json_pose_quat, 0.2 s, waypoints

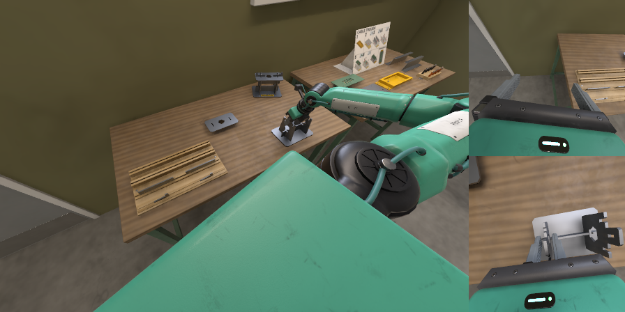R 389 -654 94, 37 -7 -93, -20 -98 0, 22. L 555 355 299, 72 -28 -63, -40 -92 -5, 110. Base. Head -41 54. Camera 108 -49 631, 45 -38 -81, -65 -76 0
{"right": {"position": [0.389, -0.654, 0.094], "rotation": [0.019, 0.976, -0.098, 0.192], "gripper": 0.022}, "left": {"position": [0.555, 0.355, 0.299], "rotation": [0.063, 0.882, -0.194, 0.425], "gripper": 0.110}, "base": [0.000, 0.000, 0.000], "head": [-0.709, 0.938]}

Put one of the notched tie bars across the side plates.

{"right": {"position": [0.388, -0.655, 0.103], "rotation": [0.019, 0.976, -0.098, 0.193]}}
